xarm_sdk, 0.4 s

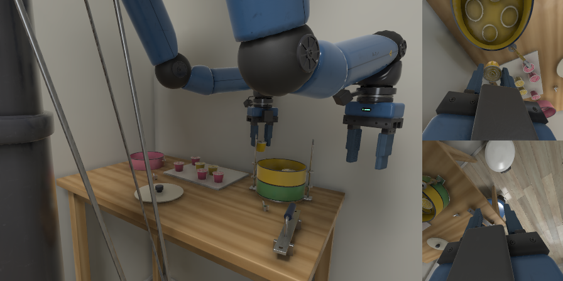R 509 -170 182, 0 0 -100, 0 -100 0, 50. L 544 202 149, 0 0 -100, -97 25 0, 40. Base. Camera -47 -449 317, 51 84 -19, 86 -51 2
right.set_servo_cartesian([508.8, -169.7, 181.7, -180.0, 0.1, 0.0])
right.set_gripper_position(451)
left.set_servo_cartesian([544.5, 201.7, 149.4, 179.9, 0.1, -104.7])
left.set_gripper_position(363)
base.move(0.0, 0.0, 0.0)

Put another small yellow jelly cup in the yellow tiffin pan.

right.set_servo_cartesian([508.6, -169.8, 181.7, -180.0, 0.1, 0.0])
left.set_servo_cartesian([549.1, 137.9, 134.7, 180.0, 0.0, -103.1])
left.set_gripper_position(348)
base.move(-0.1, 0.0, 0.0)
